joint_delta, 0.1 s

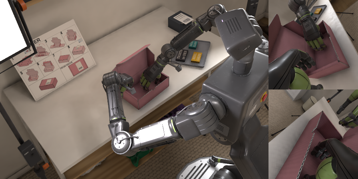R joints 94 29 -122 92 101 -20 -31, 504 -40 818, 21 -2 -98, 14 99 1, 53, tips 15 12 124, 21 79 125, 4 82 125, -13 82 121, -27 84 110. L joints 53 39 -45 95 80 -73 -44, 521 137 912, 21 0 -98, -16 99 -4, 52, tips 15 -13 124, 21 -80 126, 4 -80 125, -12 -81 121, -28 -83 109. Torso joints 391. Base. Camera -294 837 2017, 51 -48 -72, -74 -67 -9

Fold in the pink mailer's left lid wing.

R487497496492499501493502t502500500i501505501r500500500l500499500 L527499518454545443616501t499500499i499500500m500500500r500500500l500501500 B500500500
